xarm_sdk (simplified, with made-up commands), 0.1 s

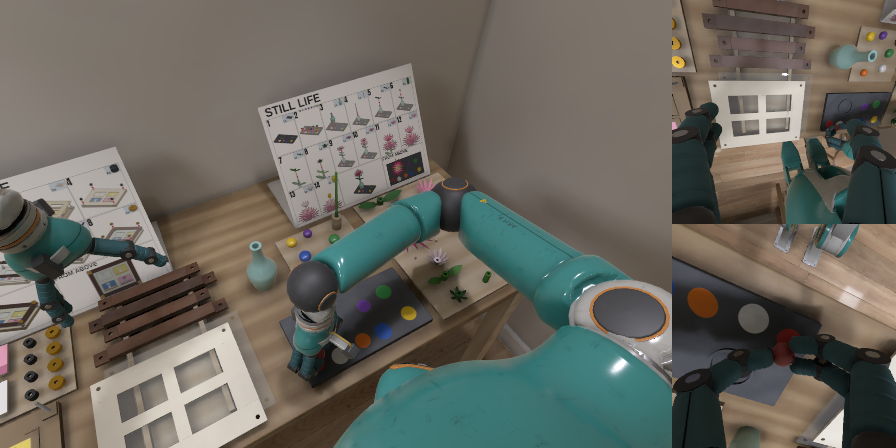R 331 21 41, 0 0 -100, -46 89 0, 13, tips 0 -17 129, 12 13 130, -12 13 131. L 479 273 265, 2 -24 -97, 0 -97 24, 126, tips 0 75 145, 12 -74 147, -12 -74 147. Base. Camera 46 133 750, 59 -31 -75, -48 -88 -1
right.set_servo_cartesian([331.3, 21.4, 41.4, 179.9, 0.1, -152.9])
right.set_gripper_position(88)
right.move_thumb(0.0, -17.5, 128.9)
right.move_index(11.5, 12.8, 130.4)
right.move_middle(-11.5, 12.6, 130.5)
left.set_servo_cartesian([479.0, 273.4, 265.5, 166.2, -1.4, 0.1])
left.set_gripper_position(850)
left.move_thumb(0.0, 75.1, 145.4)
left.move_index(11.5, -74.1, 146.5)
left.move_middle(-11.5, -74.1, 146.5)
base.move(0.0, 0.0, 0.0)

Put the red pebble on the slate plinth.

right.set_servo_cartesian([327.2, 25.4, 37.4, 179.6, 0.1, -152.9])
right.set_gripper_position(0)
right.move_thumb(0.0, -13.7, 126.5)
right.move_index(11.5, 8.2, 128.2)
right.move_middle(-11.5, 8.0, 128.3)
left.set_servo_cartesian([479.1, 273.1, 265.5, 166.2, -1.4, 0.1])
base.move(-0.2, 0.2, 0.0)
